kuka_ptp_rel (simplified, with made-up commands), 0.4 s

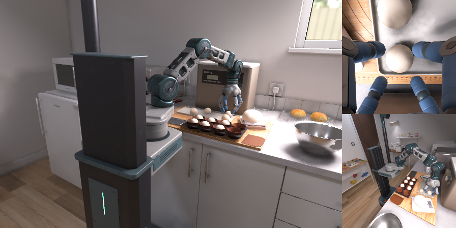R joints -13 42 41 74 0 65 -70, 637 -191 915, 0 0 -100, 75 66 0, 59, tips 0 -39 157, 39 0 157, 0 39 157, -40 0 157. Torso joints 582. Base. Camera -632 -446 1281, 85 43 -31, 46 -89 2

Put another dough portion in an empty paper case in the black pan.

PTP_REL {A1 -0.11, A2 0.20, A3 1.13, A4 0.91, A5 0.00, A6 -2.04, A7 -0.08}
GRIP(47.6)
SET_thumb({thumb_x 0.0, thumb_y 6.1, thumb_z 0.0})
SET_index({index_x -7.4, index_y 0.0, index_z 0.0})
SET_middle({middle_x 0.0, middle_y -5.5, middle_z 0.0})
SET_ring({ring_x 5.8, ring_y 0.0, ring_z -0.1})
